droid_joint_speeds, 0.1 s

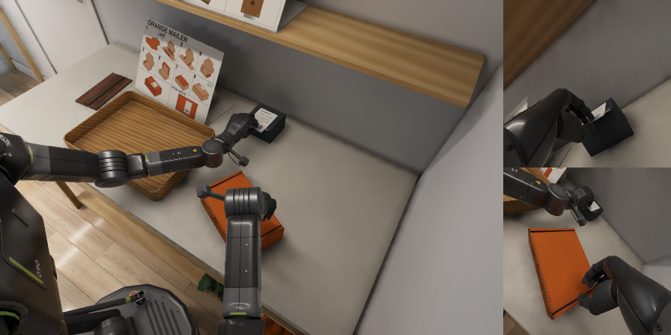R joints 72 30 -71 95 63 -72 21, 513 -61 149, -10 -8 -99, 76 64 -13, 20, tips 15 29 124, 21 65 125, 4 65 125, -13 65 122, -27 67 109. L joints 40 11 -26 53 -66 -39 92, 732 301 82, 69 34 -64, -58 -28 -77, 3, tips 15 -36 124, 21 -54 125, 4 -55 126, -13 -52 122, -28 -52 110. Torso joints 307. Base. Camera 308 -417 894, 31 54 -78, 87 -49 1

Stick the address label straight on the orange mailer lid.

[0.00, 0.00, 0.00, 0.00, 0.00, 0.00, 0.00, 0.79, 0.000, 0.000, 0.000, 0.000, 0.000, 0.000, 0.000, 0.000, 0.000, 0.000, 0.000, 0.000, 0.000, 0.000, 0.000, -0.03, 0.04, -0.03, 0.13, -0.14, -0.06, 0.08, 1.00, 0.000, 0.000, 0.000, -0.004, 0.012, -0.004, 0.000, 0.000, 0.000, 0.000, 0.014, 0.003, 0.000, 0.000, 0.000, 0.000, 0.000, 0.000, 0.00]
